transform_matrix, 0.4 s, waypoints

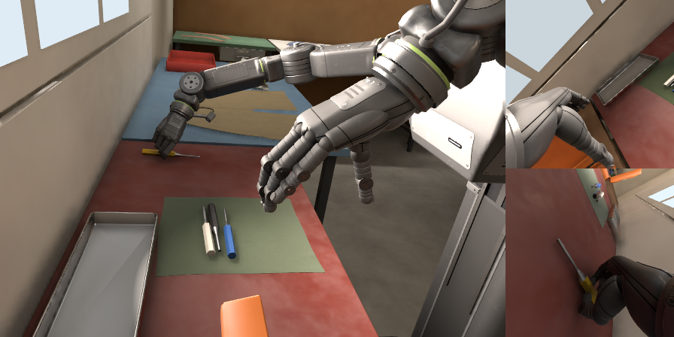R 639 -341 -1, 40 -5 -92, 13 99 0, 4, tips 15 26 90, 15 49 91, 5 37 57, -8 34 52, -17 33 46. L 441 299 254, 0 0 -100, -100 0 0, 81, tips 13 10 103, 18 -89 104, 3 -90 105, -11 -90 102, -24 -88 86. Base. Camera 560 612 425, -15 -89 -42, -99 12 10
right matrix: -0.908 0.130 0.399 0.639 0.120 0.991 -0.050 -0.341 -0.402 0.003 -0.915 -0.001; gripper: 0.004; thumb: 0.015 0.026 0.090; index: 0.015 0.049 0.091; middle: 0.005 0.037 0.057; ring: -0.008 0.034 0.052; little: -0.017 0.033 0.046
left matrix: 0.000 -1.000 -0.002 0.441 -1.000 0.000 -0.001 0.299 0.001 0.002 -1.000 0.254; gripper: 0.081; thumb: 0.013 0.010 0.103; index: 0.018 -0.089 0.104; middle: 0.003 -0.090 0.105; ring: -0.011 -0.090 0.102; little: -0.024 -0.088 0.086
base: 0.000 0.000 0.000

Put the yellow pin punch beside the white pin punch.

right matrix: -0.908 0.130 0.399 0.639 0.120 0.992 -0.050 -0.342 -0.402 0.003 -0.915 0.004; gripper: 0.000; thumb: 0.015 0.033 0.087; index: 0.016 0.043 0.088; middle: 0.005 0.037 0.055; ring: -0.008 0.033 0.050; little: -0.018 0.034 0.043
left matrix: 0.000 -1.000 -0.001 0.441 -1.000 0.000 0.000 0.298 0.000 0.001 -1.000 0.254
